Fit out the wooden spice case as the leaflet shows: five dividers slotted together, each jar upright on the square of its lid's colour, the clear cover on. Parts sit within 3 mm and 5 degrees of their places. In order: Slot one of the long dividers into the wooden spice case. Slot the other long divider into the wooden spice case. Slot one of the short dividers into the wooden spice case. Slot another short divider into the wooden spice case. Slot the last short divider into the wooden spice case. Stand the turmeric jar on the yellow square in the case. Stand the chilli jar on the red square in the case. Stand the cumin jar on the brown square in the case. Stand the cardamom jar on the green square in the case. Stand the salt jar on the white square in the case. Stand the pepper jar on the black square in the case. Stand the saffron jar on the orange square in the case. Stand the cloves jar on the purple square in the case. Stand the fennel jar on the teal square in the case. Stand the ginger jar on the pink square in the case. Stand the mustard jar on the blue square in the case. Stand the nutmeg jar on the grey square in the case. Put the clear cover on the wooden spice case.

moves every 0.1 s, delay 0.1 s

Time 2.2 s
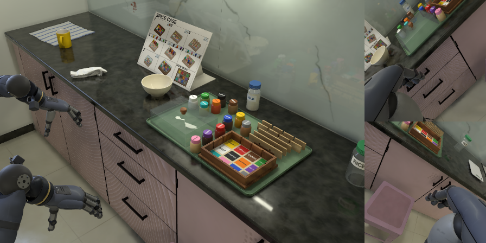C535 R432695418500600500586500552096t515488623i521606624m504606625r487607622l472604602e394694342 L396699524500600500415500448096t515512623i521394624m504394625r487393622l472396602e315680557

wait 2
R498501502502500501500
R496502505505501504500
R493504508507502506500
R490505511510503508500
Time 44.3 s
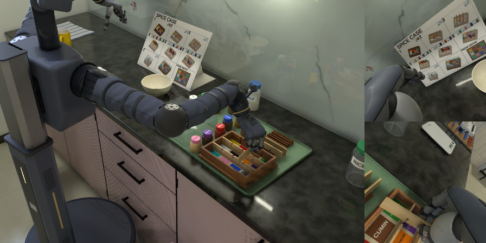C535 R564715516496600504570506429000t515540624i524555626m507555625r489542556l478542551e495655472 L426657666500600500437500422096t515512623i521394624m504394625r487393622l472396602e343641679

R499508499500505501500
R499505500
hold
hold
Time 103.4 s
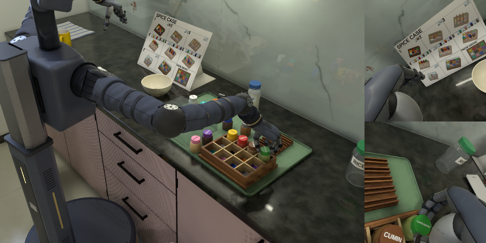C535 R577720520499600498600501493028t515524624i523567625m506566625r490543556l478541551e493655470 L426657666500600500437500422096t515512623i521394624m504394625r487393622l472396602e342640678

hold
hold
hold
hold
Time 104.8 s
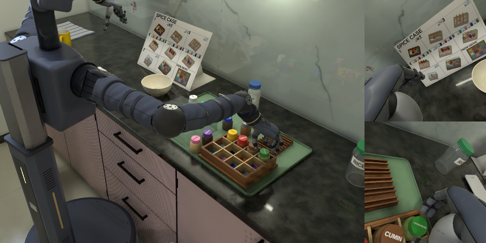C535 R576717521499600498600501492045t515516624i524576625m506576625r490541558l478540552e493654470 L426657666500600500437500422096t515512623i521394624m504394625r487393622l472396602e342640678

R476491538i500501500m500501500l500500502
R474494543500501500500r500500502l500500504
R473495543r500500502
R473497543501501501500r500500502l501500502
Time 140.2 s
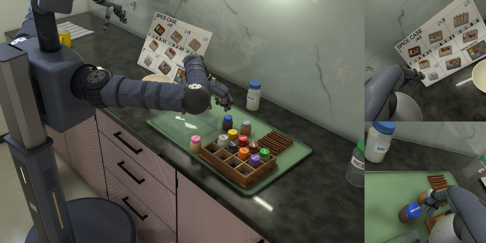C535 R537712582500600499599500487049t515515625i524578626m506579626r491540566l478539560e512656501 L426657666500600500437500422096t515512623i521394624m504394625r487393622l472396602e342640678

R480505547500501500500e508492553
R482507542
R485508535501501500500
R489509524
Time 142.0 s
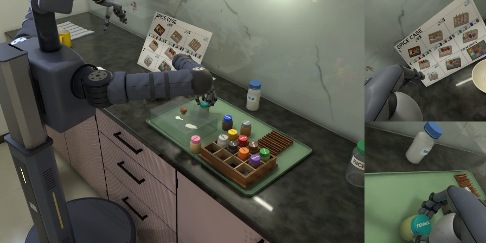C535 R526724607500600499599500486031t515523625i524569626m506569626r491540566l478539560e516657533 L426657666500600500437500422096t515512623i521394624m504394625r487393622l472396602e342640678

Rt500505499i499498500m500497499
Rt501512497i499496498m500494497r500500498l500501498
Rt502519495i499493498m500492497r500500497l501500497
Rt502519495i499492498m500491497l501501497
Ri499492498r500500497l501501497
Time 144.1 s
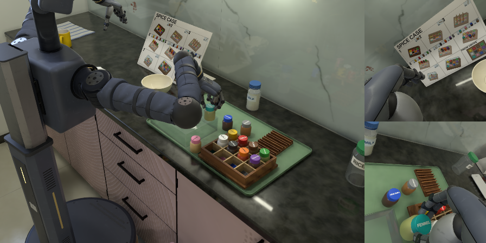C535 R529701561500600500599500489028t515525624i524567626m506568626r490543556l478542551e505658486 L426657666500600500437500422096t515512623i521394624m504394625r487393622l472396602e342641678

R504504449500499500500
R503507450500498500500
R502511458
R502515470e470513478
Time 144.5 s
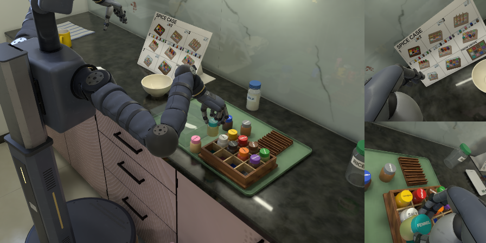C535 R531704539500600500600500492028t515525624i524567626m506568626r490543556l478542551e488668465 L426657666500600500437500422096t515512623i521394624m504394625r487393622l472396602e342641678

R502517483499500500500e482509488
R501516494e492505495
R500512499
hold
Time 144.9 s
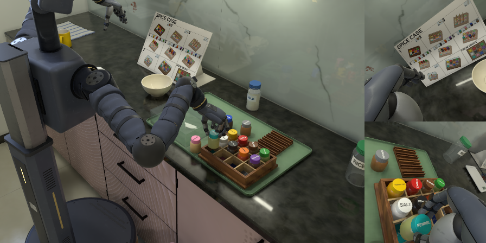C535 R531711533500600500600500492028t515525624i524567626m506568626r490543556l478542551e479672459 L426657666500600500437500422096t515512623i521394624m504394625r487393622l472396602e342640678

hold
hold
hold
R500503500
R500506500500500501500
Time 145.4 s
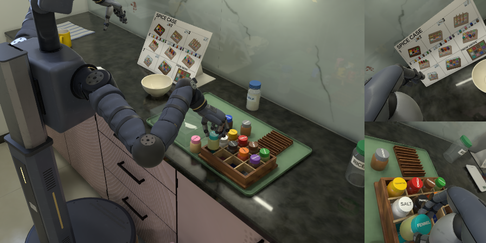C535 R531712532500600500600500492028t515525624i524567626m506568626r490543556l478542551e478672459 L426657666500600500437500422096t515512623i521394624m504394625r487393622l472396602e342640678

R500511500
R500515500
R500517500
R500515499
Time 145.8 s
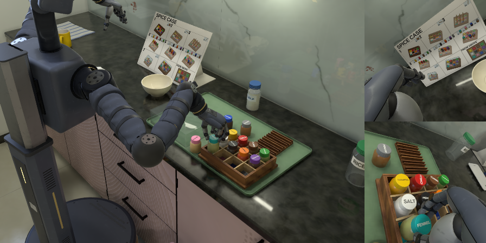C535 R531717532499600499600501492028t515525624i524567626m506568626r490543556l478542551e478672458 L426657666500600500437500422096t515512623i521394624m504394625r487393622l472396602e342640678

R499510500
R499505500
R500503500
R500501500
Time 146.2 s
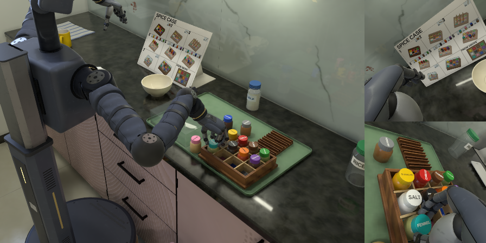C535 R531722532499600499600501492028t515525624i524567626m506568626r490543556l478542551e478671458 L426657666500600500437500422096t515512623i521394624m504394625r487393622l472396602e342640678

hold
hold
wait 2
Rt500509498i499496499m500495499
R500500500500499500500t500499500i500499500m500499500
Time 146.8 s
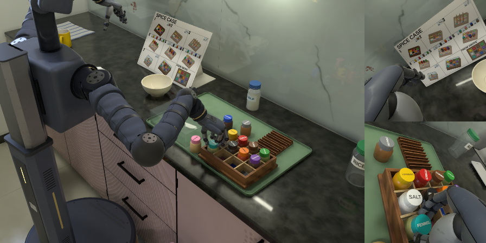C535 R531722532499600499600501492028t515524624i524567625m506568626r490543556l478542551e478671458 L426657666500600500437500422096t515512623i521394624m504394625r487393622l472396602e342640678

Rt500499500i500501500m500501500
R500499500500501500500t500498500i500503500m500503500
R500493500t500497500i500504500m500504500
R499487500500499500500t500493500i500509500m500509500r500499502l500499501
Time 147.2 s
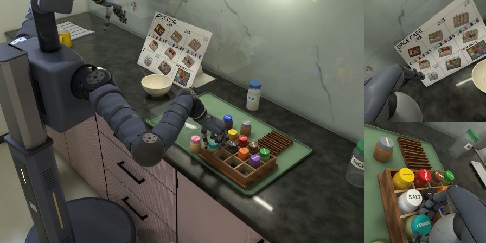C535 R531721532499600499600501492033t515521625i524569626m506570626r490543556l478542551e478671458 L426657666500600500437500422096t515512623i521394624m504394625r487393622l472396602e342640678

R498487501500494500500t500493500i500509500m500509500r501496503l500500503
R496489503500489500500t500496500r500499505l500499504e492506496
R493492505500485500500r500499503l501497504
R490495507500483500500r500501505l501498505
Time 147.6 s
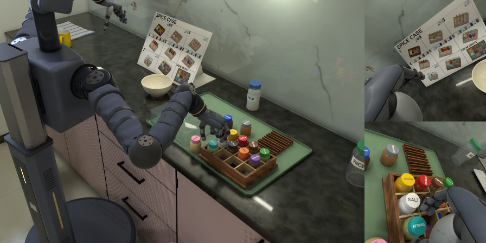C535 R530716533499600499600501504049t515515625i524579626m506579626r490541560l478541555e476672457 L426657666500600500437500422096t515512623i521394624m504394625r487393622l472396602e342640678

R488497508500482500500m500499500
R488497508501481500500r500501503
R488498508501481500500r500500502l500500501e488504494
R488500508500482500500e492504497
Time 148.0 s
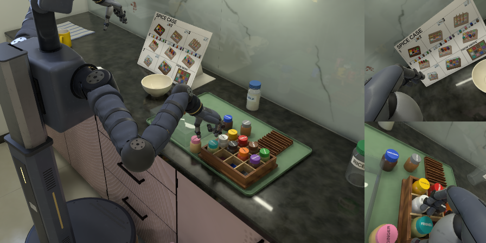C535 R525715537499600499595501532049t515515625i524579626m506579626r490541564l479539559e471673455 L426657666500600500437500422096t515512623i521394624m504394625r487393622l472396602e342640678

R488500509500482499500r500499501e492502496
R488501508501482500500r500499501e492500497
R488502508501482500500e492501496
R489503508500482500500e496501498
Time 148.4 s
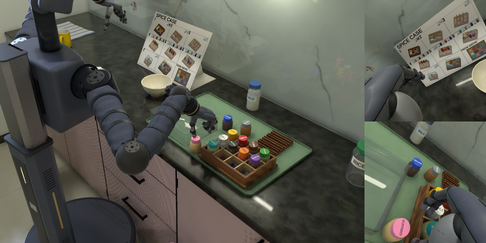C535 R519715541500600499582500557049t515515625i524579626m506578626r490540566l478539559e468674453 L426657666500600500437500422096t515512623i521394624m504394625r487393622l472396602e342640678

R490504507500483500500
R492505505501485500500
R495505503501489500500
R498504501500493500500
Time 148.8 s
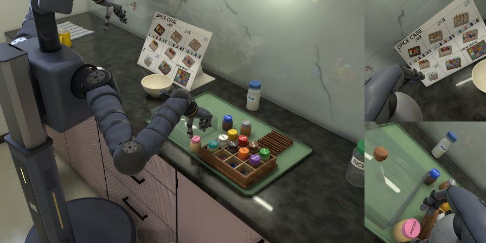C535 R515717543501600500566500575049t515515625i524579626m506578626r490540566l479539559e466674452 L426657666500600500437500422096t515512623i521394624m504394625r487393622l472396602e342640678

R499503501
R500501500500499500500
R500500500
hold
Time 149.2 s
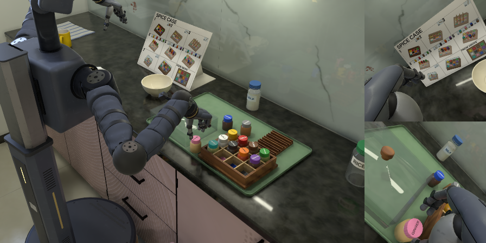C535 R515718544501600500562500578049t515515625i524579626m506578626r490540566l479539559e466673452 L426657666500600500437500422096t515512623i521394624m504394625r487393622l472396602e342640678

hold
hold
R499500500
hold
R499500500
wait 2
R500507500t500504500i499495500m500495500
R499515499t500505500m500494500
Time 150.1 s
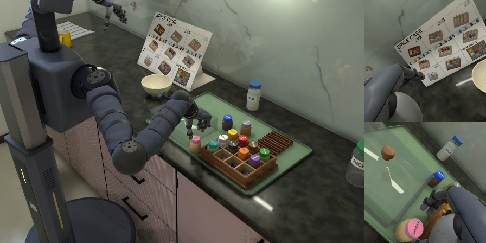C535 R515718544501600500562500578049t515515625i524579626m506578626r490540566l479539559e466673452 L426657666500600500437500422096t515512623i521394624m504394625r487393622l472396602e342640678

R499516499500500501500t500505500i500494500m500494500e499502500
R500513499t500505500i500494500m500494500e499503500
R500507500t500504500i500494500m500494500
R500503500t500505500i500494500m500494500
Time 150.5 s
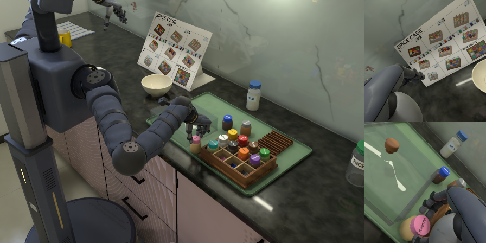C535 R515724543500600500562500578036t515520625i524572626m506571626r490540566l479539559e465674452 L426657666500600500437500422096t515512623i521394624m504394625r487393622l472396602e342640678

Rt500505500i500494500m500498500
Rt500500499i500494500m500499499
Rt500505499i500497499m500496498
Rt501513497i499495498m500492497r500500498l500500498
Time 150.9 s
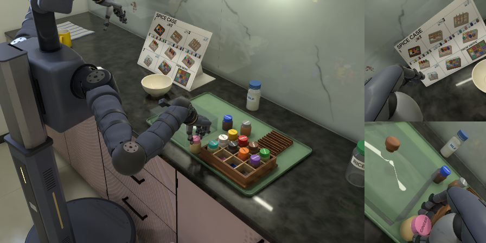C535 R515725543500600500562500578031t515522625i524567626m506568626r490540566l479539559e465674452 L426657666500600500437500422096t515512623i521394624m504394625r487393622l472396602e342640678

Rt502520495i499493497m500491497r500500497l501500497
R500499500t502520495r500500497
R500494500500501500500i499492498m499491497r500500497l501501497
R500487500500503500500t501518496r500500497
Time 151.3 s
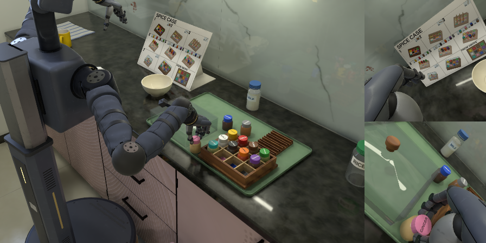C535 R515725543500600500562500578028t515523624i524566625m507567625r490540563l479539557e465674452 L426657666500600500437500422096t515512623i521394624m504394625r487393622l472396602e342640678

R501480499500508500500r500500497l500500498
R503474498500513500500r500500497l500500498e502502500
R506470495500516499500e503504501
R509469492500517500500r500501497l500501498e506502503
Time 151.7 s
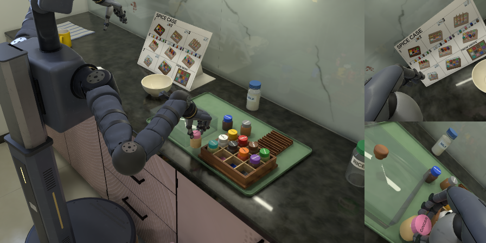C535 R515717543500600500571500570028t515524624i524566625m506567625r490540560l479540554e466674452 L426657666500600500437500422096t515512623i521394624m504394625r487393622l472396602e342640678

R513472489500518500500e508500504
R518476486499518500500e510497504
R521481483499518500500r499501499l500501499e509498504
R523486481500518500500
